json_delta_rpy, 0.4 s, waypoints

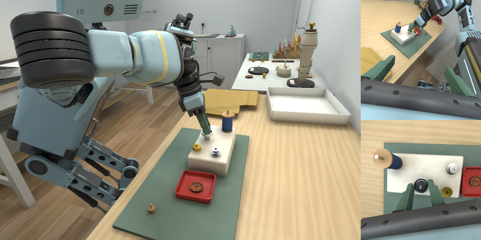R 490 -305 106, 33 -4 -94, -14 -99 0, 32. L 446 102 281, -11 -89 -44, -96 -2 29, 110. Camera 397 -863 420, 2 89 -45, 100 -6 -6

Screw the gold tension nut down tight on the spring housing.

{"right": {"position": {"x": -0.1, "y": 0.0, "z": 8.5}, "rotation": {"roll": 0.0, "pitch": 0.1, "yaw": 0.0}}}
